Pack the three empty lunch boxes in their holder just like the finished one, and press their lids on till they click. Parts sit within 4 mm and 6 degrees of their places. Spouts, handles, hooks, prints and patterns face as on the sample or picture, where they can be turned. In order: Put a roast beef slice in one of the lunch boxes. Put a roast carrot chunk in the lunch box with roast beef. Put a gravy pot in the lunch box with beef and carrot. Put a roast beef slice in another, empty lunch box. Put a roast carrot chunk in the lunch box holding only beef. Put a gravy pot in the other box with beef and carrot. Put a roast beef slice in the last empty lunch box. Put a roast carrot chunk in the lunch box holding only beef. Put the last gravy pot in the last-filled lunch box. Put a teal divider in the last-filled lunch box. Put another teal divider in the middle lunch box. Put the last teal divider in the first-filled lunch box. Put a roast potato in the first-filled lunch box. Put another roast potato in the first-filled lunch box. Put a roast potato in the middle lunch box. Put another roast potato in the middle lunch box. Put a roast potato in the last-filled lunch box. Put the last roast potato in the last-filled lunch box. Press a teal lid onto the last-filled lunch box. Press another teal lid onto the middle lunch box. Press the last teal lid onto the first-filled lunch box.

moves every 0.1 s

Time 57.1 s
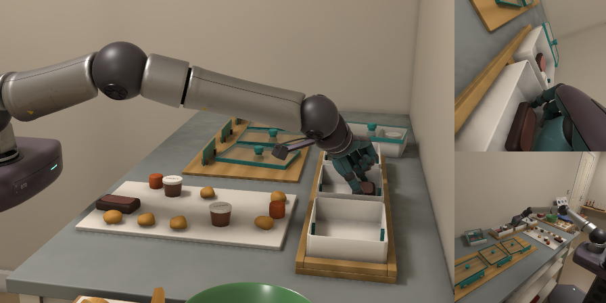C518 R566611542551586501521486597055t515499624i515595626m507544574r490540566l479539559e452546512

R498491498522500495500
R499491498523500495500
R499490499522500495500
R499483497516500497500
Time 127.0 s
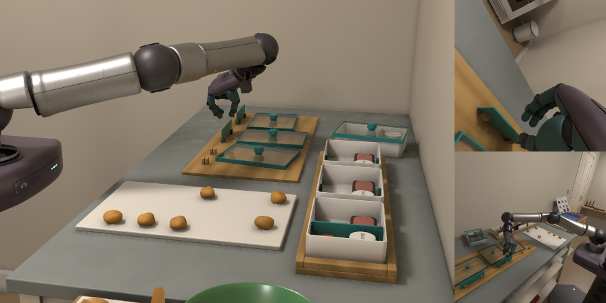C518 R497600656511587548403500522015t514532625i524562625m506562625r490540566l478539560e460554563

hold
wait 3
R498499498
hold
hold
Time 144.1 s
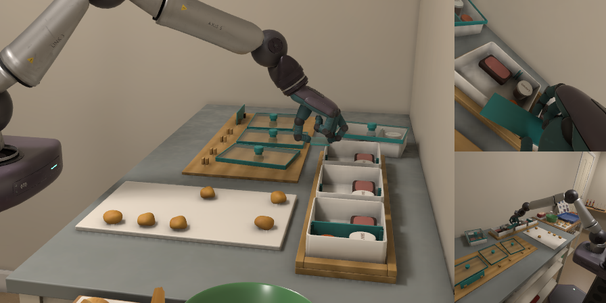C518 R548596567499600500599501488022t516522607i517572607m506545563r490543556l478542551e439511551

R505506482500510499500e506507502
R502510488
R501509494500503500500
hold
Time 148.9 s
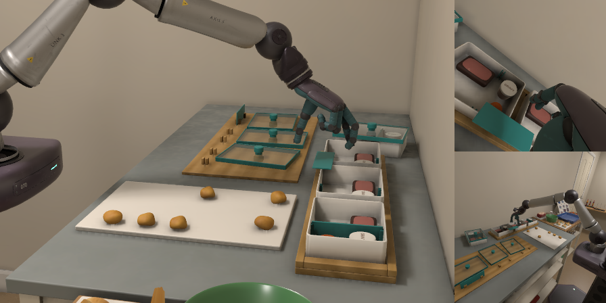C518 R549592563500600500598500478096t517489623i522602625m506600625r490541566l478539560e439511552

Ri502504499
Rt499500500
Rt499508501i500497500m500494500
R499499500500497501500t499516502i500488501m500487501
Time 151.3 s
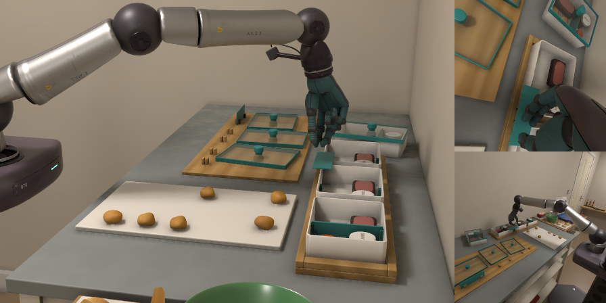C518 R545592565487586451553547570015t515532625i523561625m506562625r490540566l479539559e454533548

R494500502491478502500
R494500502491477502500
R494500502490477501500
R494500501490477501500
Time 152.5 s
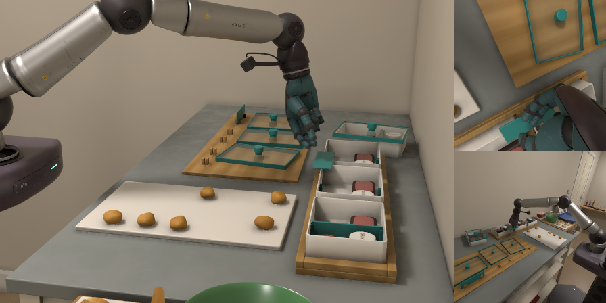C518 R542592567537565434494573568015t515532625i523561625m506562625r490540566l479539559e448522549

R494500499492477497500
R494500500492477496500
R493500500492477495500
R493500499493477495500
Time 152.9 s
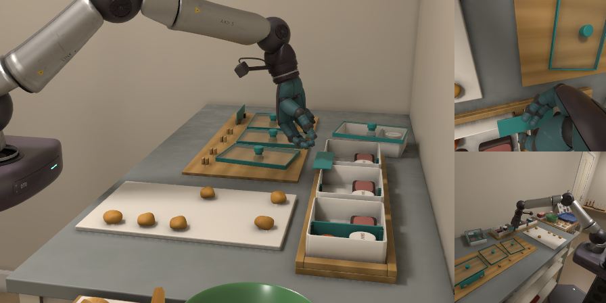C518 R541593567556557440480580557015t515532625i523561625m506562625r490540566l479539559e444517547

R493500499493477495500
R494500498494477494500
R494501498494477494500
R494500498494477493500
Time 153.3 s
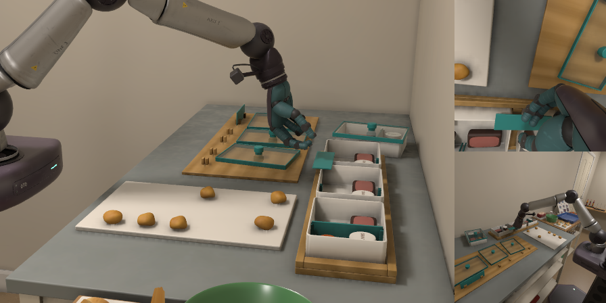C518 R541593567574548454472585544015t515532625i523561625m506562625r490540566l479539559e439511543

R494501498494477494500
R494500499494477493500
R495500497495477493500
R495500498496477493500
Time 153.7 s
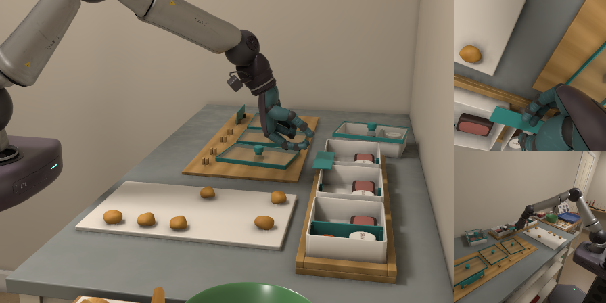C518 R539593568588539472469590530015t515532625i523561625m506562625r490540566l479539559e435507539

R495501497496477492500
R495504497496477492500
R496507497496477492500
R497506498498483494500
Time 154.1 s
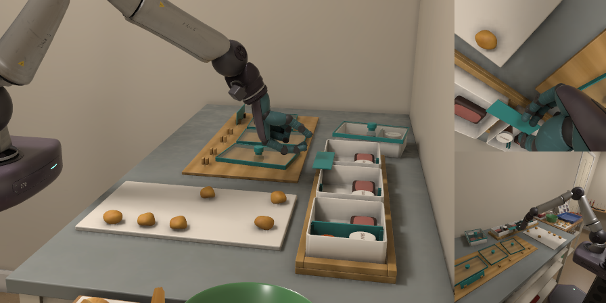C518 R539594568595530496471594517015t515532625i523561625m506562625r490540566l479539559e432505533

hold
hold
R499499500500499500500
hold
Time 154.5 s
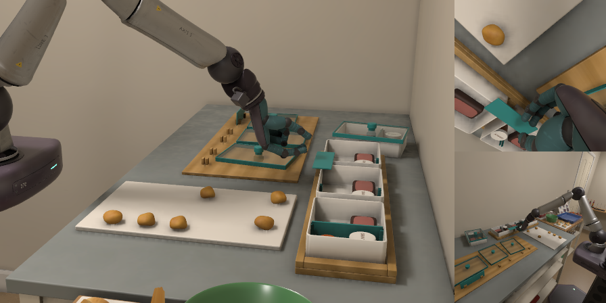C518 R538595568596528503472595514015t515532625i523561625m506562625r490540566l479539559e431506531

R499499499
hold
R498503499500497499500
R498510498499490496500
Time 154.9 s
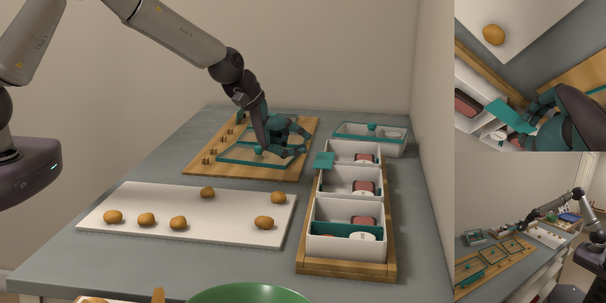C518 R538595568596527505472595514015t515532625i523561625m506562625r490540566l479539559e431506530

R498518497498484494500
R499523496498481493500
R499522496498482493500
R499517497499486495500
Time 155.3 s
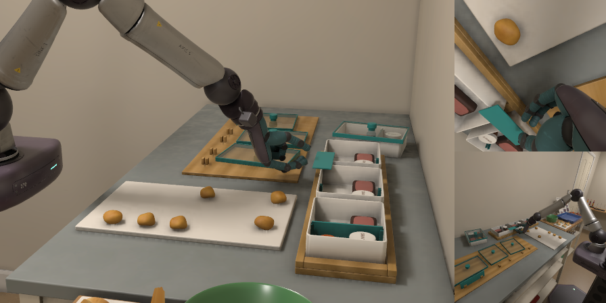C518 R538602568595520524478597506015t515532625i523561625m506562625r490540566l479539559e433509525

R498511498500491496500
R498506499500495498500
hold
hold
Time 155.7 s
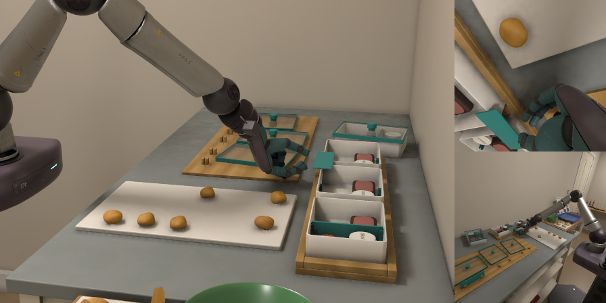C518 R538604568594518530480598505015t515532625i523561625m506562625r490540566l479539559e434512521

R499499500
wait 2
R504499499
R509499497
R513500496
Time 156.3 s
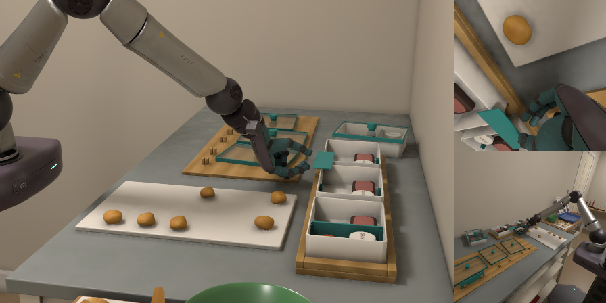C518 R540604568594518530479598504015t515532625i523561625m506562625r490540566l479539559e435513520

R515500496
R515500496
R513499496
R509499497
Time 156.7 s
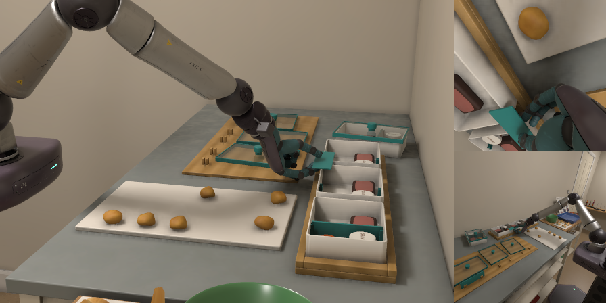C518 R545605566594518529479598505015t515532625i523561625m506562625r490540566l479539559e438518517

hold
hold
R499499499t500506499i500496500m500496500
hold
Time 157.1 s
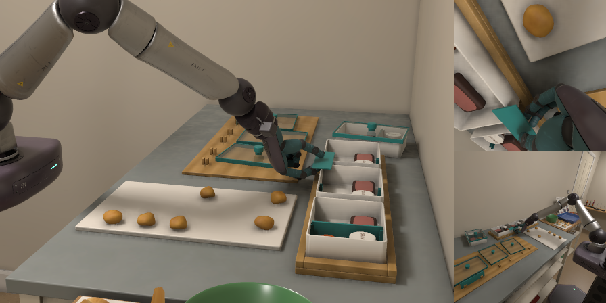C518 R546604566594518530479598505010t515535624i523560625m506560625r490540566l479539559e439519516

Rt500506500i500496500m500496500
Ri500496500m500495500
Rt500503500i500496500
Rt500499500i500495500m500495500
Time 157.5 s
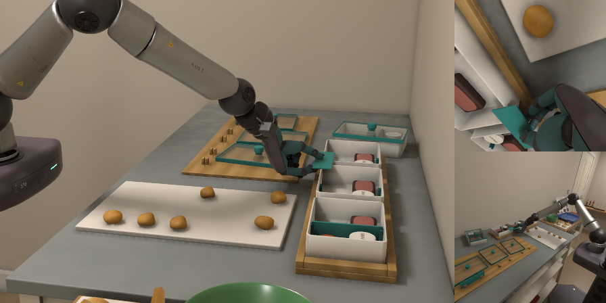C518 R546604566594518530480598505003t515538625i524555625m507556625r490540566l479539559e438519516

Ri500495500m499500500
Rt500504499i500500499m500499499
Rt501511497i499499499m500498499r500500498l500500498
Rt501515495i499497498m500494497r500500497l501500497
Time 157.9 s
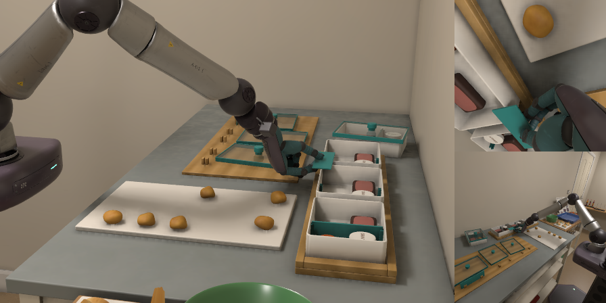C518 R546604566594518530480598505000t515539624i523554625m507555625r490540565l479539558e439519516

Ri499495498
Rm499493497r500500497l501501497
Rr500500497
Rl500500498
Rr500500497l500500498
hold
Rt502512496r500500497l500501498
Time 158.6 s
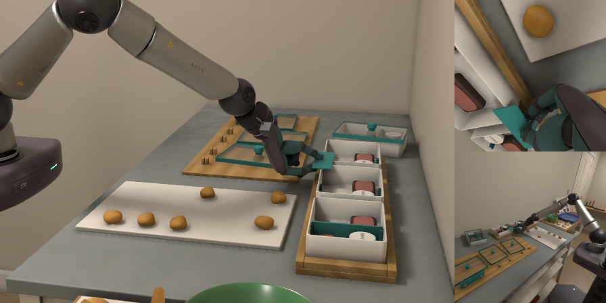C518 R546604566594518530480598505000t515540624i524553625m506554625r491540560l479540554e439519516

hold
hold
Rr499501498l500501499
hold
R499500500
Rr500502499l500501499
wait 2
R499495500
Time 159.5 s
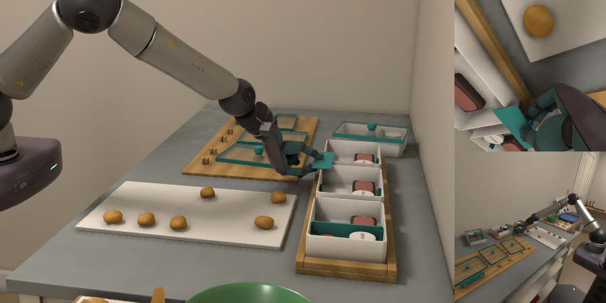C518 R546604566594518530480598505000t515539624i524553625m506554625r490543556l478542551e439519516

R499490500
R498482500
R496477500
R495476501
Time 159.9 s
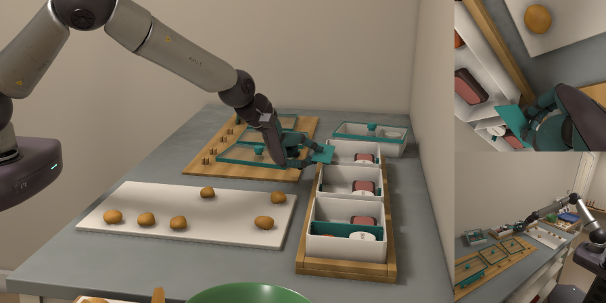C518 R546599566594518529479598505000t515540624i524553625m506554625r490543556l478542551e437518515

R495479501
R497485500
hold
hold
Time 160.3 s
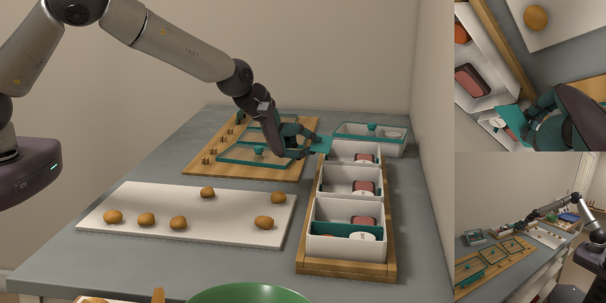C518 R545595567594518530479598505000t515540624i524553625m506554625r490543556l478542551e434516514

hold
hold
R500497498501503503500
R501496496502506506500
R502494493503511510500
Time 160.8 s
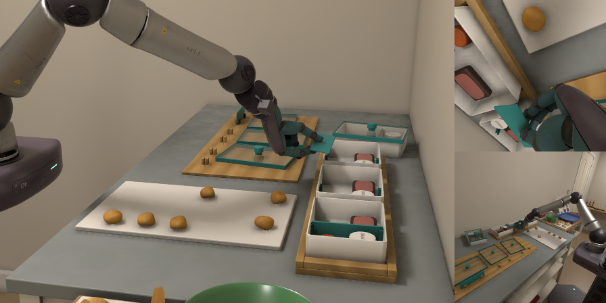C518 R545594566594522526476597507000t515540624i524553625m506554625r490543556l478542551e435516514

R502493491504514513500
R502492491504514512500
R502493492504512511500
R502494492504510509500
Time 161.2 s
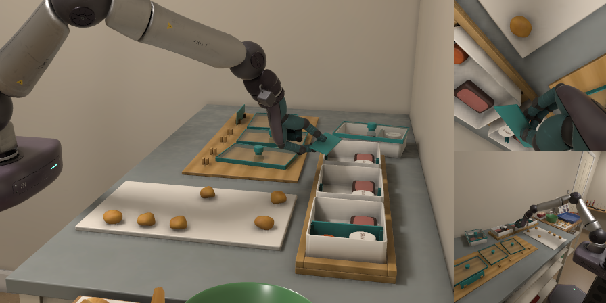C518 R546593562593534513464592516000t515540624i524553625m506554625r490543556l478542551e436516515

R502494493504510508500
R502494493504510508500
R502494494504509508500
R502495493505509508500
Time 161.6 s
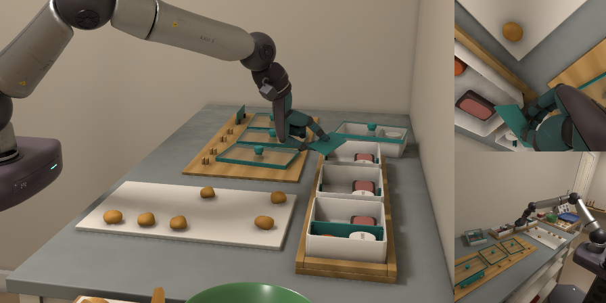C518 R547591560590542505458587524000t515540624i524553625m506554625r490543556l478542551e437517516

R502495493505509507500
R501496493505509507500
R501496493505509507500
R502496493505510507500
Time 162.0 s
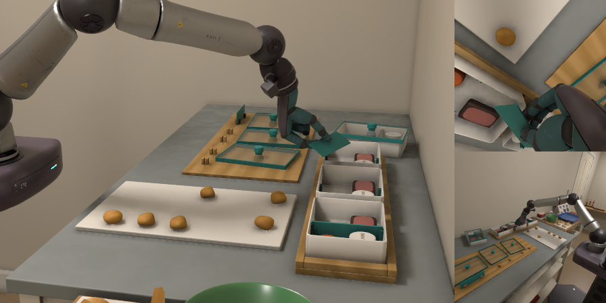C518 R548590557587550498454582534000t515540624i524553625m506554625r490543556l478542551e439519517

R502496493506510507500t500512496m500493496
R502497493506510507500
R502497492506509506500
R502498493506509506500
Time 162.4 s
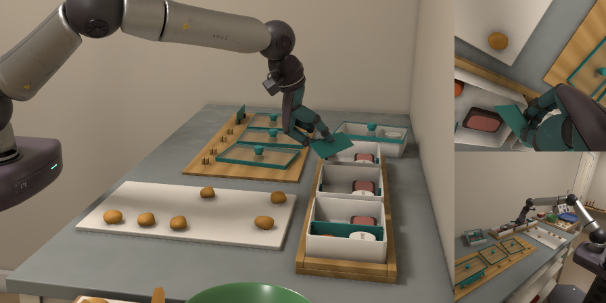C518 R549590555582557492452575545000t515539624i524553625m507553624r490543556l478542551e441521517

R502498493506509506500
R502498493507509506500
R502498493507509506500
R502499493507510506500
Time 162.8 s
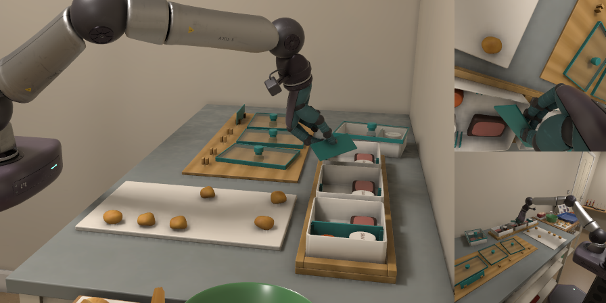C518 R550590553576563488452568556000t515539624i524553625m507553624r490543556l478542551e443523517

R502499493507510505500
R502499492507509505500
R502498492507509505500
R502498492507509505500
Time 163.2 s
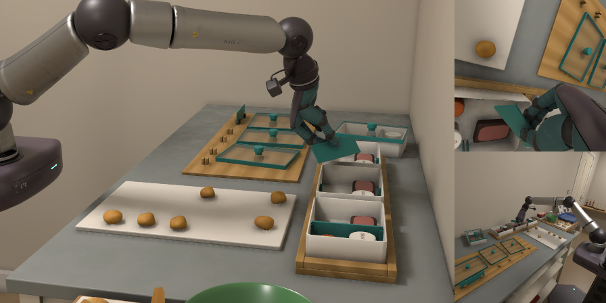C518 R551590550571569486455560566000t515539624i524553625m507553624r490543556l478542551e444526517

R502499492508509505500
R502499492508509504500
R502499492508510504500
R502499492508510504500
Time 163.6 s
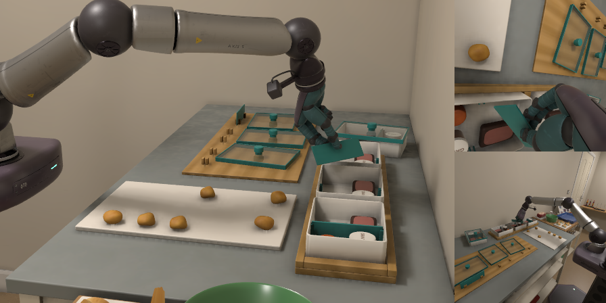C518 R551590548565574485460551576000t515539624i524553625m507553624r490543556l478542551e446529516

R502499492508510504500
R502499492508509504500
R502499492508509503500
R502499492508509503500
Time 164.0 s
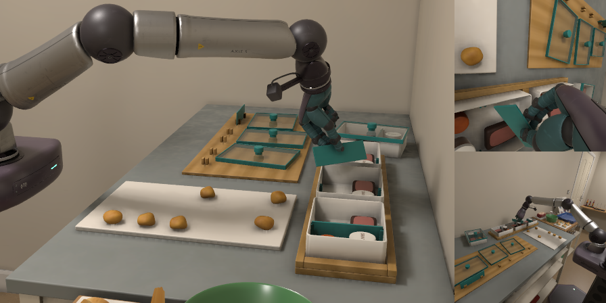C518 R552590545560578485467542584000t515539624i524553625m507553624r490543556l478542551e447531515

R502499492508509503500
R502499492509509503500
R502499492509510502500t501513496i499496499m499494497
R502499492509510502500
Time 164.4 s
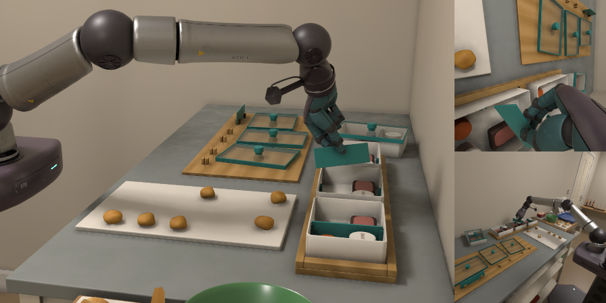C518 R553590543556582487475532591000t515540624i524554625m507553624r490543556l478542551e447533514

R502499491508510501500
R501499492509509501500
R501499492509509501500
R501499492509509501500
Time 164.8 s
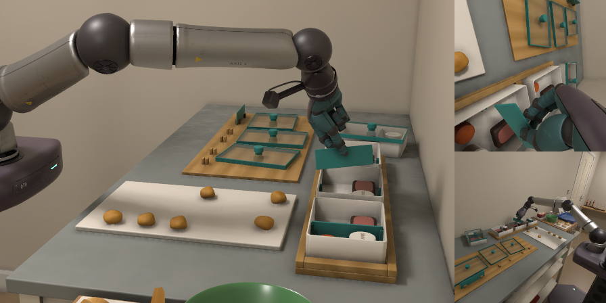C518 R554590540554583489484523596000t516540625i524554625m506553624r490543556l478542551e446535510

R502500492509509501500
R502500492509509501500
R501500492509509501500e497509488
R501499492509509500500
